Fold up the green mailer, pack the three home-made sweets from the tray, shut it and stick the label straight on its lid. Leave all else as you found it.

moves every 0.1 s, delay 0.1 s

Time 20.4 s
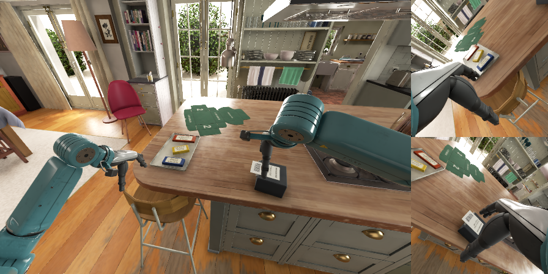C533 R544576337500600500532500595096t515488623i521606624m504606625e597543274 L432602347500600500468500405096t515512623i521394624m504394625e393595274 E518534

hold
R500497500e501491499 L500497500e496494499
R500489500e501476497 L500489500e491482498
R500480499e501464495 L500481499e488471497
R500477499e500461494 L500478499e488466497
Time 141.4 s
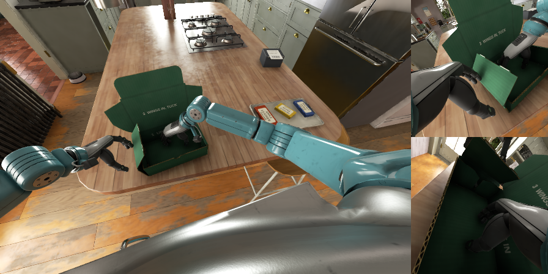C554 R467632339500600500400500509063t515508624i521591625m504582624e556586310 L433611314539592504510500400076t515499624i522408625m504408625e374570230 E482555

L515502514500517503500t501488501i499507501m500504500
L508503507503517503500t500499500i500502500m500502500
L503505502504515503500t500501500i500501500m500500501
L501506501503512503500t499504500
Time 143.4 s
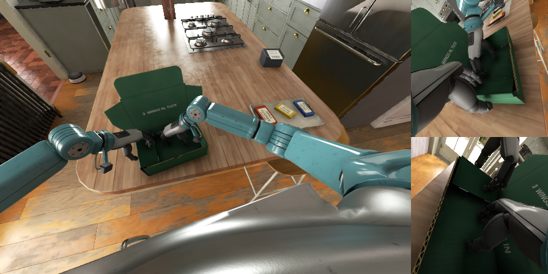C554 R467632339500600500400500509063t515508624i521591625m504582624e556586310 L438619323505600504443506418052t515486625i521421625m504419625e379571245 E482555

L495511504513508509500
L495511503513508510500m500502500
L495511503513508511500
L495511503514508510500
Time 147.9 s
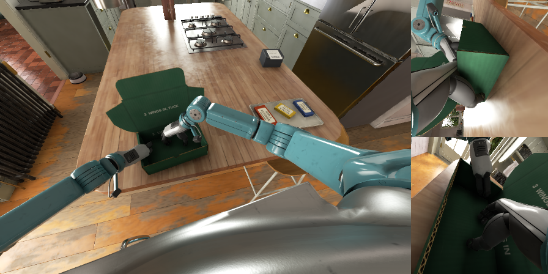C554 R467632339500600500400500509056t515513624i520587625m504581624e556586311 L434631330479576562414516451004t511461621i520444623m504440624e381580235 E482555

L495507501t500501500i500499500m500499500
L496501501t500502500i500499500m500499500
L496499501t500502500i500498500m500498500
L496499501t500503500i500498500m500497500
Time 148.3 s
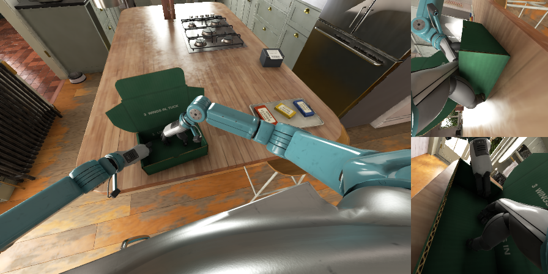C554 R467632339500600499400500509056t516512624i521587625m504581625e556586310 L434630329479576561414515451009t510463621i521441623m504437625e380579234 E482555

R506510499 L497495501t502508502i500492501m500494500
R505496499 L497485501t503509502i500490501m500493500
R504478500 L499475503496499499500t503509502i500488501m500493500e490480509
R501459501t499498500i500496500m500501500 L502468503489498497500t502510502i500491501m500493500
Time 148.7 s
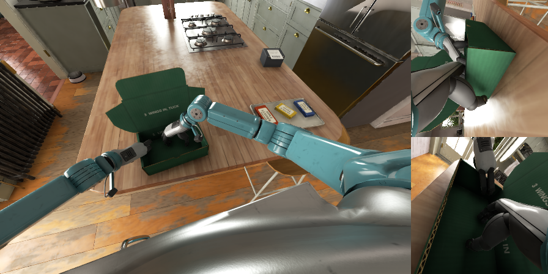C554 R469631338502600499400502509060t516511624i521587626m504584625e557585310 L433626329479576561414515451024t513471623i521433624m504431625e380578233 E482555

R500451501 L503467503484498496500t502508502i500495501
R500469500i500498500 L502479501488499497500m500498501
R500489500 Lt501503500
hold
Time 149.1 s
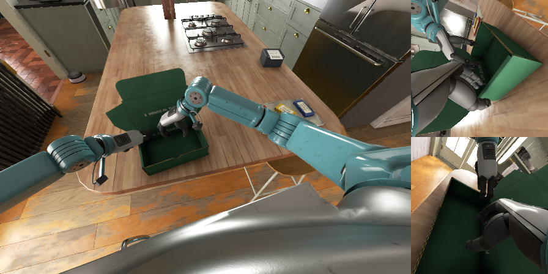C554 R469616338503600499400503509060t515509624i521584626m504585625e557580314 L434616329481586547416510447039t515480625i521426625m504425625e376567241 E482555

R500499500 L500499500
R500490500 L500492500
R501476500t500499500i500502500m500501500 L500483500t500501500i500499500m500499500
R515476504501498500500t500497500i500503500m500503500 L492482493498496498500t500507500i500494500m500493500
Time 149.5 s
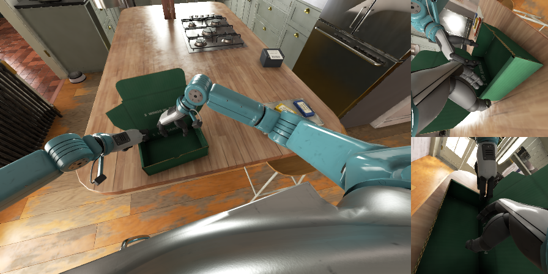C554 R469611338503600499400503509061t515509624i521584626m504585625e557578315 L434612329481586547416510447040t515481624i521426625m504426626e375565241 E482555

R535486510501495501500 L480487484495490495500t500510500i500490500m500490500
R549495514502493501500 L473491478493486493500
R553497514502492501500 L471492476492485492500
R552497514502492500500 L470492476492485492500
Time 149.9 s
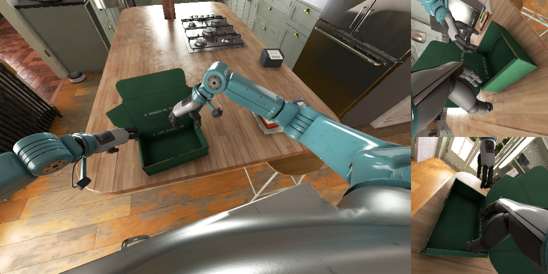C554 R486607343501600502400501500065t515507624i521587626m504587625e572576315 L424608321481591536427512432059t515490624i521416625m504416626e370560232 E482555

R552496515502492500500 L469492477492485492500
R552497515502493501500 L469493477492485493500
R552497515502493501500 L469494478492486493500
R552498513501493500500 L468494479492486493500
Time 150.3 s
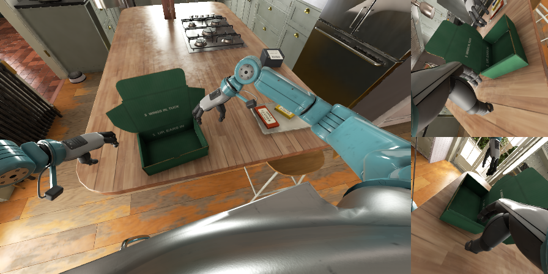C554 R508605349499600506401500489066t515507624i521587626m504587625e588571311 L411605311485597522445510417060t515490624i521416625m504416626e366552220 E482555

R553497511501492500500 L467495480492485492500
R554499507502492500500 L466497480492485492500
R554499504502492500500 L466497480493485493500
R554500501502493500500 L466498480493485493500
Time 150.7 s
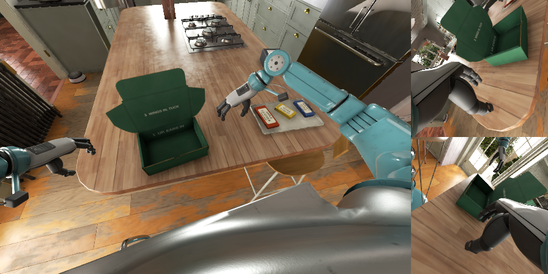C554 R531604352498600508402500478066t515507624i521587626m504587625e601566305 L397603302493599509465506407060t515490624i521416625m504416626e365544210 E482555

R554500501502493501500 L466498481492486493500
R554500500502492501500 L476498487494490495500
R554501500502492500500 L489499494
R554501500502493500500
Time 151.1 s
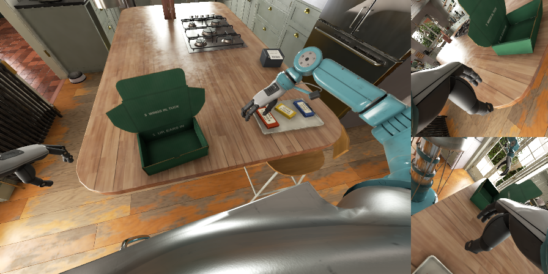C554 R553604353495599511405499467066t515507624i521587626m504587625e611560297 L388602296500600500479500402060t515491624i521416625m504416626e365539204 E482555

R554501500502493500500 L500501500500500500500
R554500499502492500500
R554500499502492500500
R555500500502492500500
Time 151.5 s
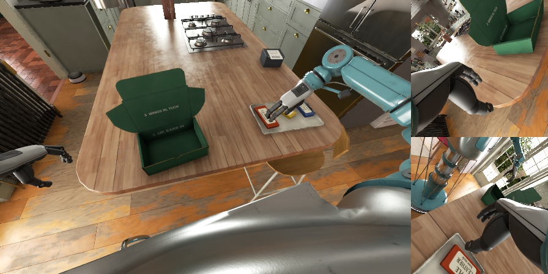C554 R576604352493599514410499457066t515507624i521587626m504587625e617554292 L388602296500600500479500402060t515491624i521416625m504416626e365539204 E482555

R554500500502493500500
R538500500501495500500
R517501500
hold
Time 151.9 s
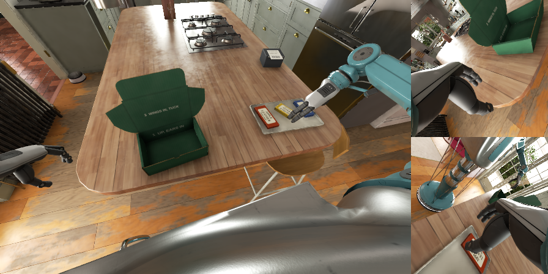C554 R592604352491598515413499451066t515507624i521587626m504587625e618552291 L388602296500600500479500402060t515491624i521416625m504416626e365539204 E482555

hold
hold
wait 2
L501500499
hold
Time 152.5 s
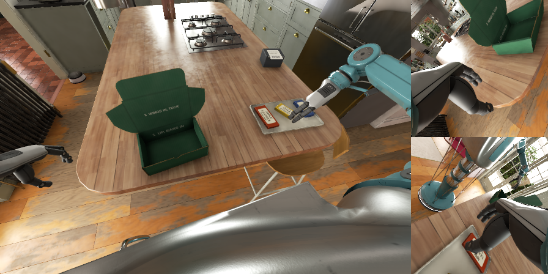C554 R592604352492599515413500451066t515507624i521587626m504587625e618552291 L388602296500600500479500402060t515491624i521416625m504416626e365539204 E482555

hold
hold
L500500500 B500498501
B502489507
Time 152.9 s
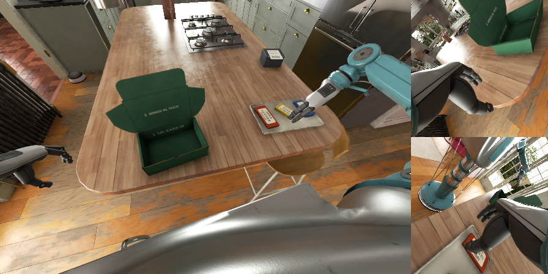C554 R592604352492599515413500451066t515507624i521587626m504587625e618552291 L388602296500600500479500402060t515491624i521416625m504416626e366539204 E482555

B506475517
R503501501500500501500 B509460526
B512450532
B513446535
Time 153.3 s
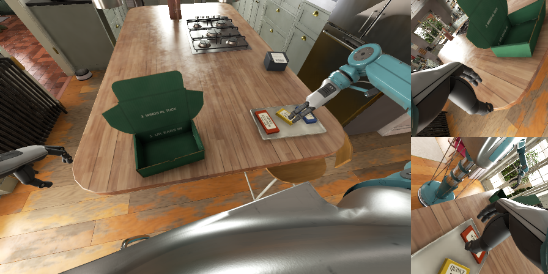C554 R592604352491598515413500451066t515507624i521587626m504587625e618552291 L388602296500600500479500402060t515491624i521416625m504416626e365539204 E482555

B512448534
R498500500 B510455530
B508466522
B505482512
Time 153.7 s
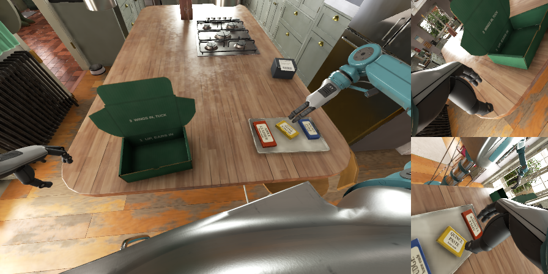C554 R591604352491598515413499451066t515507624i521587626m504587625e617552291 L388602296500600500479500402060t515491624i521416625m504416626e365539203 E482555

hold
hold
hold
hold
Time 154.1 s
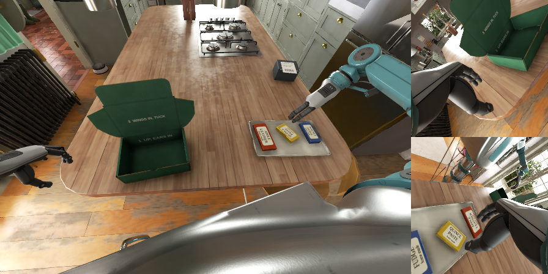C554 R592603352491598515413500451066t515507624i521587626m504587625e619552291 L388602296500600500479500402060t515491624i521416625m504416626e366539204 E482555

hold
hold
hold
hold
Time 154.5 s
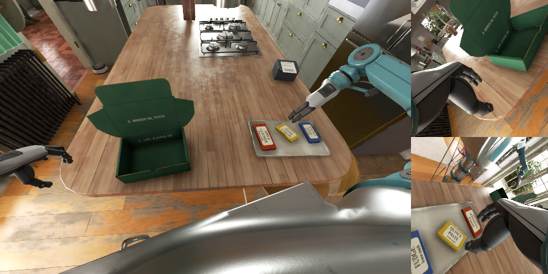C554 R592604352491598515413500451066t515507624i521587626m504587625e618552291 L388602296500600500479500402060t515491624i521416625m504416626e365539204 E482555

hold
R500514503
R500527504
R499534504
